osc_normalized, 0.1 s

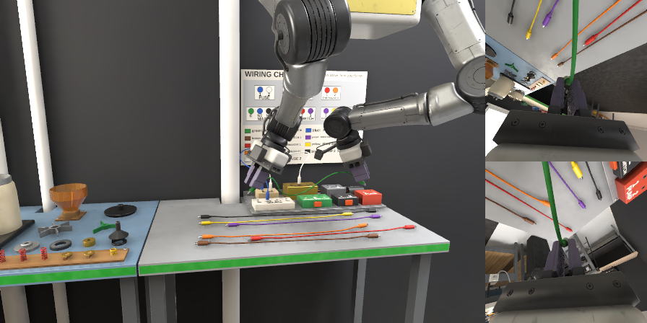R 44 -108 161, 0 -45 -89, 83 -50 25, 11. L 11 221 161, 1 46 -89, -84 -47 -25, 11. Base. Camera -770 379 368, 97 -16 -19, -16 -99 0

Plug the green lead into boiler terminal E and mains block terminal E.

[0.141, 0.049, 0.019, 0.070, -0.051, -0.052, 1.00, 0.100, -0.018, 0.017, -0.074, -0.051, 0.056, 1.00, 0.000, 0.000, 0.000]
